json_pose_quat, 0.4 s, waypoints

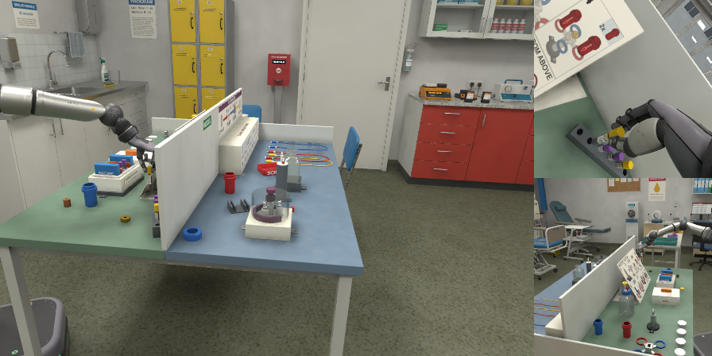R 598 -374 163, 0 0 -100, 98 -22 0, 8, tips 11 27 105, 21 47 106, 5 49 105, -8 34 48. Base. Camera 471 -1561 560, 39 85 -34, 91 -40 3
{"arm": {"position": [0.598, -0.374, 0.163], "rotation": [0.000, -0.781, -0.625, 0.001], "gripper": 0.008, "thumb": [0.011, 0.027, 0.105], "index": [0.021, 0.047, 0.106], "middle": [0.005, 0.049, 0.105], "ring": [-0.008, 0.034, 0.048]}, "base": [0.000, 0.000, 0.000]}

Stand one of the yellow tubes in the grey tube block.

{"arm": {"position": [0.578, -0.340, 0.206], "rotation": [0.001, -0.826, -0.563, 0.000], "gripper": 0.000, "thumb": [0.015, 0.041, 0.101], "index": [0.018, 0.038, 0.103], "middle": [0.005, 0.044, 0.102], "ring": [-0.009, 0.036, 0.047]}}
